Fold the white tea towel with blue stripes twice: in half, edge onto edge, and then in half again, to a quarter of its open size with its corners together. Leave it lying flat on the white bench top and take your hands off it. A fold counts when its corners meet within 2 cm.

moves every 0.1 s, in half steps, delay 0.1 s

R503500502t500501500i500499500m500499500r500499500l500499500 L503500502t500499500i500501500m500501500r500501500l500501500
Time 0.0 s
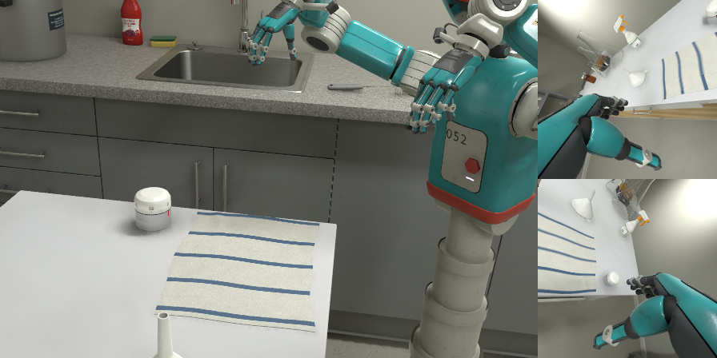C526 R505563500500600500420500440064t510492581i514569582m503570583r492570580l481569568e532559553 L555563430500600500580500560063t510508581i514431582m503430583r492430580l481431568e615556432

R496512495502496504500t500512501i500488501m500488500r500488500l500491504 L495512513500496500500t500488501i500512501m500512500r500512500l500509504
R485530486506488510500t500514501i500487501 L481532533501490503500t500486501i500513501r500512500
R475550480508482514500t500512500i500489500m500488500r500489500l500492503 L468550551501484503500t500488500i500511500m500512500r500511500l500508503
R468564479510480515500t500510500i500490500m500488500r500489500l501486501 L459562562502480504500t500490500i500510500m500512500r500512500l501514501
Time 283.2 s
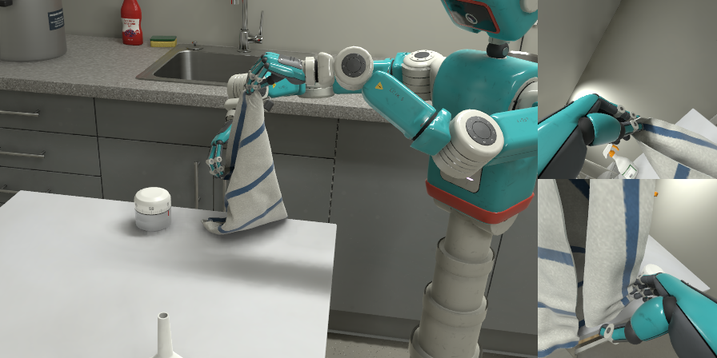C526 R490611489532584455418501443050t510501582i514561583m502561582r492561580l482562571e529586556 L495568475429570509570571496000t513473583i516466583m503473583r492471581l482470572e579581455

hold
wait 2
R503498499501500503500t500506500i500494500m500495500r500495500l500495501
hold
R501498498t500506500i500494500m500495500r500495500l500495501
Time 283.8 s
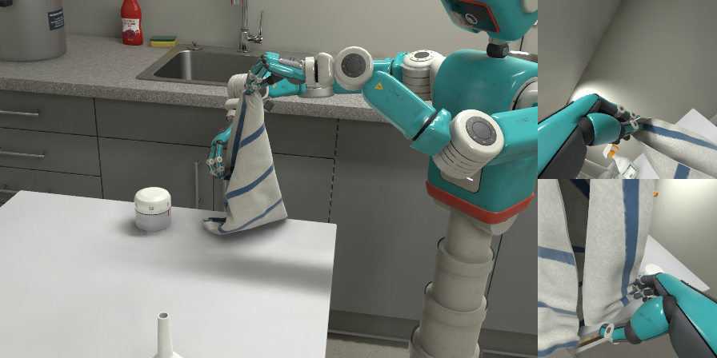C526 R489611489531584455418500443048t510502582i514560583m502560582r492560580l482560572e529586556 L495568475429570509570571496000t513473583i516466583m503473583r492471581l482470572e579581455

R501500498t500506500i500494500m500495500r500495500l500498499
R501500498i500495500m500495500r500495500l499500499
R501498498t500505500i500495500m500495500r500495500l499501499
R501498498t500504500i500495500m500495500r500495500l499502499
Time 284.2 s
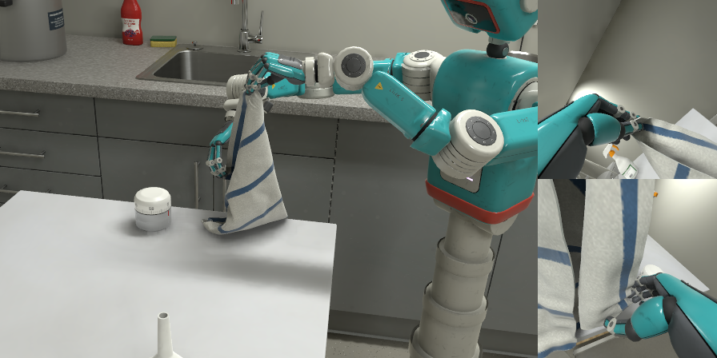C526 R488611489531584455418500443031t510510582i514551583m502552582r492552580l483553574e529586555 L495568475429570509570571496000t513473583i516466583m503473583r492471581l482470572e579581455

R501498498t500504500i500495500m500496500r500495500l499502498
Rt500504500i500496500m500495500r500495500l499504499
R503498499t500504500i500496500m500496500r500495500l500506498
R501498498t500504500i500496500m500496500r500495500l500505499
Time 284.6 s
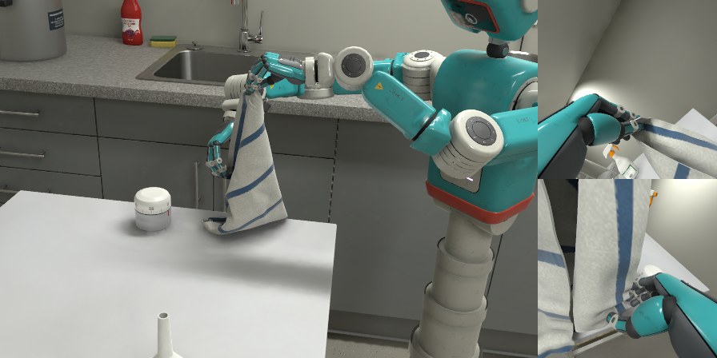C526 R488611489531584455418500443021t510515582i514545583m502546582r492546580l482555573e529586554 L495568475429570509570571496000t513473583i516466583m503473583r492471581l482470572e579581455

R501498498t500504500i500496500m500495500r500495500
R501498498t500504500i500495500r500495500
Rt500504500i500495500m500495500r500495500
R503500499t500503500i500495500m500495500r500495500
